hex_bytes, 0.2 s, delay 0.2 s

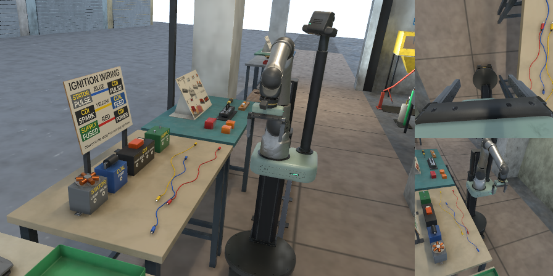R 245 456 1239, 0 100 0, -96 0 29, 110. Camera 1585, 2 36 93, 100 -6 0

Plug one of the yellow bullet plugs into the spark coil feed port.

8128458278018147FF0DF
